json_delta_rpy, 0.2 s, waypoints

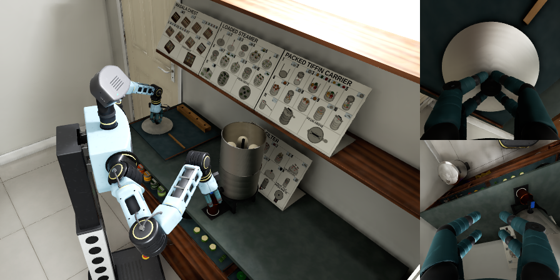R 383 -310 333, 29 0 -96, 1 100 0, 30, tips 19 -23 131, 19 23 131, -19 23 131, -19 -23 131. L 365 653 56, 0 0 -100, -58 -81 1, 3, tips 21 9 128, 19 -11 129, -19 -11 130, -19 15 130. Base. Camera 33 -1117 1317, 29 73 -62, 94 -34 5

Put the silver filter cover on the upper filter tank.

{"right": {"position": {"x": -0.1, "y": 0.3, "z": 0.2}, "thumb": {"thumb_x": -0.6, "thumb_y": -0.6, "thumb_z": -0.1}, "index": {"index_x": 0.0, "index_y": 0.6, "index_z": -0.2}, "middle": {"middle_x": 0.0, "middle_y": -0.1, "middle_z": 0.0}, "ring": {"ring_x": 0.0, "ring_y": -0.2, "ring_z": 0.1}}, "left": {"position": {"x": 0.5, "y": 0.7, "z": 16.6}, "rotation": {"roll": 0.0, "pitch": -0.1, "yaw": -0.1}, "grip": 0.00, "thumb": {"thumb_x": -1.8, "thumb_y": -9.9, "thumb_z": -4.7}, "index": {"index_x": 0.0, "index_y": 18.4, "index_z": -9.6}, "middle": {"middle_x": 0.0, "middle_y": 19.9, "middle_z": -10.3}, "ring": {"ring_x": 0.0, "ring_y": -21.8, "ring_z": -10.8}}, "base": {"forward": 0.1, "left": -0.1, "turn_left": 0.0}}
